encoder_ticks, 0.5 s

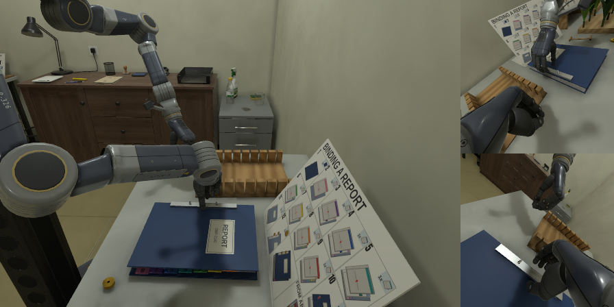R joints 32 45 -85 62 85 -56 -72, 467 -40 61, 0 2 -100, 0 100 2, 35, tips 15 19 125, 21 69 125, 4 69 125, -13 70 122, -27 72 109. L joints 59 76 -138 101 42 -13 51, 370 144 98, -21 -21 -96, -85 52 7, 0, tips 15 -42 124, 22 -51 126, 4 -49 125, -12 -51 122, -28 -53 109. Torso joints 680. Base. Camera 519 -672 561, 4 88 -48, 100 -4 1
2409,2557,1082,2757,3011,1408,1228,35,15,19,125,21,69,125,4,69,125,-13,70,122,-27,72,109,2714,2911,476,3197,2529,1902,2624,0,15,-42,124,22,-51,126,4,-49,125,-12,-51,122,-28,-53,109,680,0,0,2048

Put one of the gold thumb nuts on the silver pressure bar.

2429,2585,1070,2813,3011,1390,1279,30,15,23,125,21,69,125,4,69,125,-13,70,122,-27,72,109,2714,2911,476,3198,2529,1902,2624,0,15,-44,123,21,-49,125,4,-49,125,-12,-51,122,-28,-53,109,680,0,0,2048
